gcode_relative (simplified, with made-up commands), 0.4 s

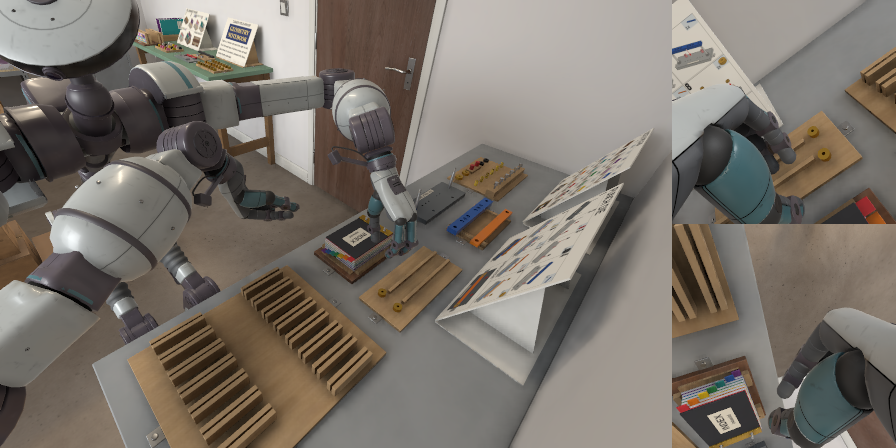R 496 216 143, 59 74 -33, -56 7 -83, 4, tips 21 41 153, 24 76 154, 9 54 93. L 705 321 102, -1 -2 -100, -98 21 1, 36, tips 22 -29 153, 34 -85 155, 9 -85 155. Base. Camera 948 -196 584, -47 63 -62, 77 64 6

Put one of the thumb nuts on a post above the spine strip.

T1 G91 G1 X0.0 Y0.0 Z0.0 A0.0 B0.0 C0.0 S3.9
T2 G91 G1 X17.3 Y-21.1 Z-19.3 A0.5 B-0.1 C-1.8 S30.6
T2 M100 (thumb) 0.1 -8.4 0.3
T2 M100 (index) 0.0 2.3 0.0
T2 M100 (middle) 0.0 2.1 0.0
